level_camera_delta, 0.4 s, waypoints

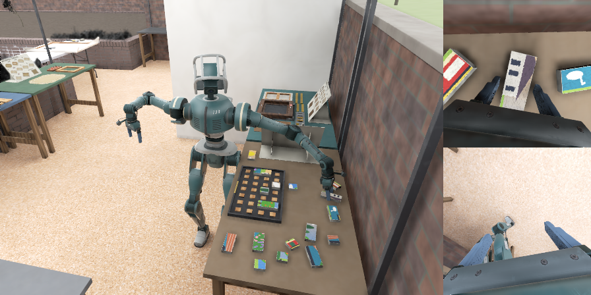R -580 938 1753, 1 100 1, -71 0 70, 110. L 624 1141 1399, 21 97 -13, -48 -2 -88, 70. Base. Camera 1983, -1 50 86, 100 1 0

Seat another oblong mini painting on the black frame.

R500500500 L500500500500500500474 B500500500
